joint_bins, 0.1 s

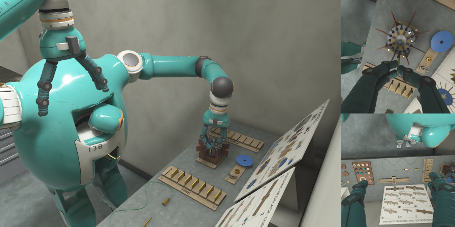R joints 119 63 -45 114 135 -115 5, 270 -140 436, 0 1 -100, 0 100 1, 126, tips 0 -75 146, 12 74 147, -12 74 147. L joints 63 71 -45 113 -90 98 74, 403 276 114, -9 -2 -100, 93 35 -9, 0, tips 0 6 144, 12 -6 146, -12 -6 146. Torso joints 472. Base. Camera 742 -399 660, -54 69 -48, 79 61 -2

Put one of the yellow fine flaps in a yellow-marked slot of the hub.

128 128 128 128 128 128 128 255 128 128 128 128 128 128 128 128 128 127 128 128 128 127 127 128 0 128 128 128 128 128 128 128 128 128 128 128 128 128
